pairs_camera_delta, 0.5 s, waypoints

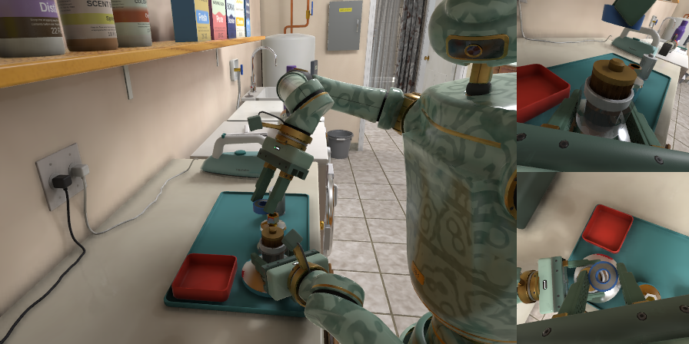R 11 58 667, -41 91 10, -49 -31 81, 40. L 27 167 687, -41 -13 90, 90 -18 38, 60. Base. Camera 470, -3 -92 -38

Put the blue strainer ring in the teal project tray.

R: position x=-81 y=+35 z=+166 rotation rx=+0.9 ry=+14.2 rz=+5.5 grip=-3 | L: position x=+0 y=+1 z=+1 rotation rx=-0.2 ry=+0.3 rz=-0.2 grip=-6 | base forward=+0 left=+0 turn_left=+0.0
